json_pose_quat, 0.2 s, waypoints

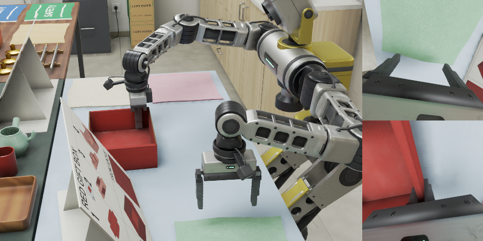R 524 -1 29, -1 -3 -100, 0 -100 3, 9. L 365 478 74, -1 1 -100, 100 -9 -1, 110. Base. Camera 603 1300 739, -14 -87 -48, -99 16 -1
{"right": {"position": [0.524, -0.001, 0.029], "rotation": [0.016, 1.000, -0.002, -0.003], "gripper": 0.009}, "left": {"position": [0.365, 0.478, 0.074], "rotation": [0.005, -0.738, -0.674, 0.000], "gripper": 0.110}, "base": [0.000, 0.000, 0.000]}

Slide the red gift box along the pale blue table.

{"right": {"position": [0.528, -0.002, 0.023], "rotation": [0.017, 1.000, -0.001, -0.003], "gripper": 0.006}, "left": {"position": [0.366, 0.478, 0.073], "rotation": [0.006, -0.740, -0.673, 0.001]}}
